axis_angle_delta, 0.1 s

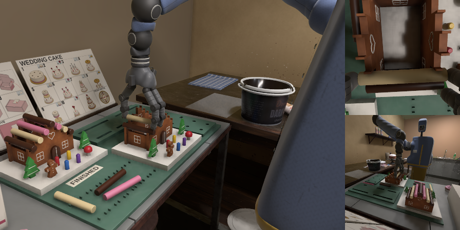R 670 -56 131, -1 1 -100, -100 -7 1, 116, tips 0 -70 177, 15 69 178, -15 66 178. Camera 13 620 503, 57 -74 -36, -78 -62 4

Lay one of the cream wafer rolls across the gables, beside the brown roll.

position: 0.0 0.0 -0.3; rotation: 0.41 -0.90 0.16 0.1; gripper: 11.4; thumb: 0.0 0.2 0.0; index: 0.0 -0.1 0.0; middle: 0.0 0.0 0.0
